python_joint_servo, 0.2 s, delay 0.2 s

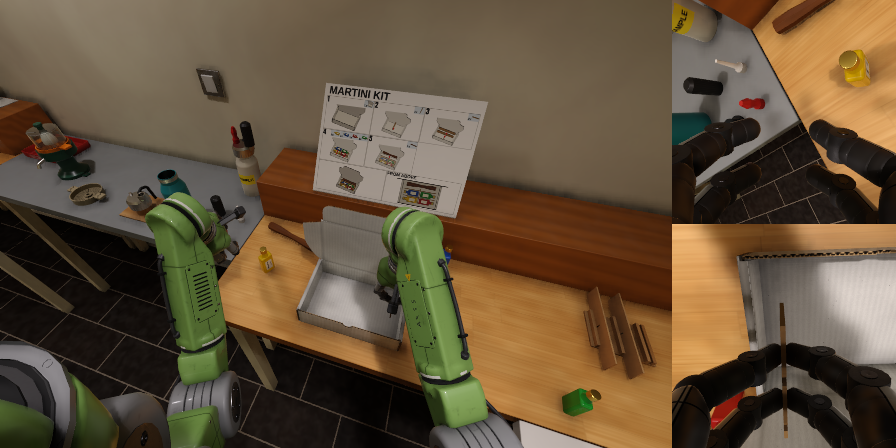R joints -22 -21 80 64 111 151 55, 477 -68 982, 18 -4 -98, 16 99 -1, 0, tips 18 -6 146, 18 7 146, -18 7 146, -18 -6 146. L joints 20 -2 36 107 131 134 154, 534 364 1027, 54 20 -82, -57 -63 -53, 33, tips 18 25 147, 18 -25 147, -18 -25 147, -18 25 146. Torso joints 721. Base. Camera 113 13 1569, 69 11 -72, 15 -99 0
right.servo_j([-0.377, -0.374, 1.399, 1.119, 1.938, 2.634, 0.966])
right.gripper.move(0.000)
right.move_thumb(0.018, -0.006, 0.146)
right.move_index(0.018, 0.007, 0.146)
right.move_middle(-0.018, 0.007, 0.146)
right.move_ring(-0.018, -0.006, 0.146)
left.servo_j([0.354, -0.043, 0.636, 1.864, 2.280, 2.336, 2.684])
left.gripper.move(0.033)
left.move_thumb(0.018, 0.025, 0.147)
left.move_index(0.018, -0.025, 0.147)
left.move_middle(-0.018, -0.025, 0.147)
left.move_ring(-0.018, 0.025, 0.146)
torso.move(0.721)
base.move(0.000, 0.000, 0.000)

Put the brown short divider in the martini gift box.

right.servo_j([-0.565, -0.138, 1.168, 1.075, 1.964, 2.582, 1.184])
right.move_thumb(0.018, 0.009, 0.137)
right.move_index(0.018, -0.015, 0.133)
right.move_middle(-0.018, -0.016, 0.133)
right.move_ring(-0.018, 0.016, 0.133)
left.gripper.move(0.034)
left.move_ring(-0.018, 0.025, 0.147)
